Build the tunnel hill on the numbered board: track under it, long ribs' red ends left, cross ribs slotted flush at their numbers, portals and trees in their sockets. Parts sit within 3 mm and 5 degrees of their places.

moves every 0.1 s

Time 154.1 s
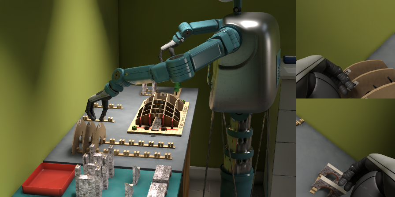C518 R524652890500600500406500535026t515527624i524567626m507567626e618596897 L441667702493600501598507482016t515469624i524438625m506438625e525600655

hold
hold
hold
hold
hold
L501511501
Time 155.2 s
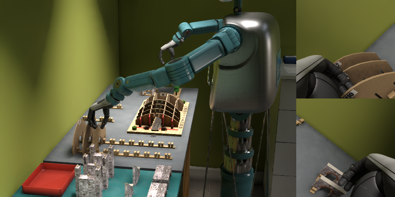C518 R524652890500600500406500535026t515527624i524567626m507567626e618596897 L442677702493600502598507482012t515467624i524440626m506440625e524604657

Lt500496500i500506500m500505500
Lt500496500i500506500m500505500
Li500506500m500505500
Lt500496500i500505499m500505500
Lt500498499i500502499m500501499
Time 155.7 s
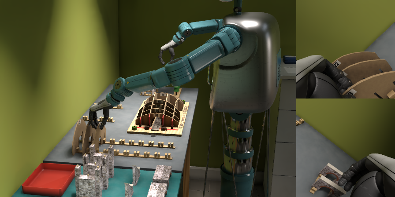C518 R524652890500600500406500535026t515527624i524567626m507567626e618596897 L442677702493600502598507482001t515464625i524447626m506447626e524604657

Lt501494498i499503499m500501499
Lt501490496i499504498m500503497
Lt501490497
Lt501490497i499506498m500505498
hold
Li498506498
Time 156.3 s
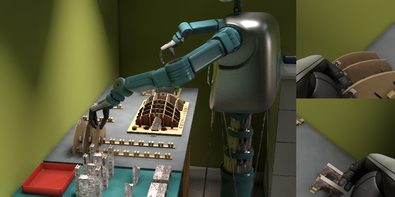C518 R524652890500600500406500535026t515527624i524567626m507567626e618596897 L442677702493600501598507482000t515462624i524448626m507447625e524604657

hold
hold
L500495500
L501488500
L500481500
L502477503500501500500
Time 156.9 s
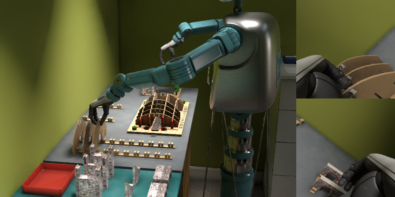C518 R524652890500600500406500535026t515527624i524567626m507567626e618596897 L442671702493600502598507482000t515462624i524448626m507447625e525603656

L509475514500506500500
L518475528500512499500
L525479537500516499500
L529484543500518500500
L530487545500518500500
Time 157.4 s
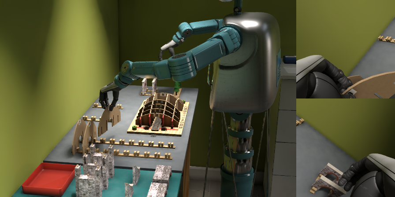C518 R524652890500600500406500535026t515527624i524567626m507567626e618596897 L454660719493600503591507458000t515462624i524448626m507447625e526599654

L530488545500519500500e495498504
L530488546500519500500e492498507
L530488546500519499500e490499509
L530488545500519499500
L529487545501519500500
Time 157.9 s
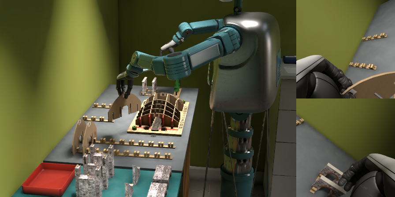C518 R524652890500600500406500535026t515527624i524567626m507567626e618596897 L470654743495600504571507430000t515462624i524448626m507447625e522599658

L529487545501518500500
L530487545500518499500
L530487545500519499500
L530488545500519500500e481500526
L530489545500519500500e481499529
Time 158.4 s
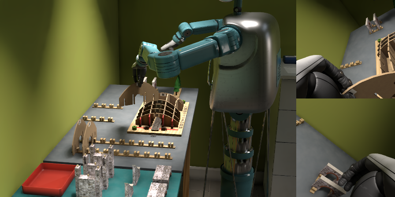C518 R524652890500600500406500535026t515527624i524567626m507567626e618596897 L486647767496600506543507410000t515462624i524448626m507447625e513600670

L530490546500519500500e481500533
L530492546501519500500
L530495546500519500500
L530495546500519500500
L530496546501519500500
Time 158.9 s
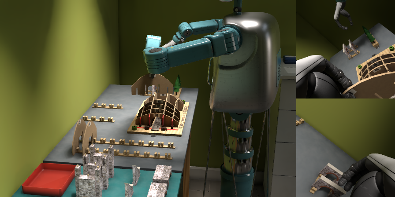C518 R524652890500600500406500535026t515527624i524567626m507567626e618596897 L503643792499600507509507401000t515462624i524448626m507447625e504601690

L530498546501519499500
L529500545500518500500e493499547
L524503536500515500500
L518506526501511500500
L509507513
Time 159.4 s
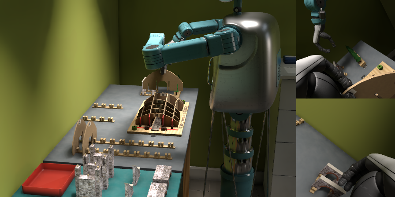C518 R524652890500600500406500535026t515527624i524567626m507567626e618596897 L516645811501600507482507402000t515462624i524448626m507447625e502602712

L503506504
L500504500500500500500
hold
L500501500
Lt502490497i499504499
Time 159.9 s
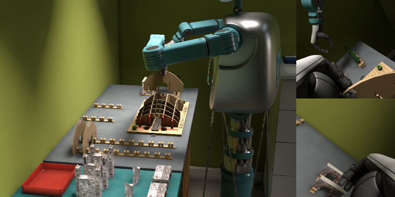C518 R524652890500600500406500535026t515527624i524567626m507567626e618596897 L516646811501600507482507402000t515462624i524448626m507447625e502604713

hold
hold
L498503499500499500500
L496507498500497500500
L497514498
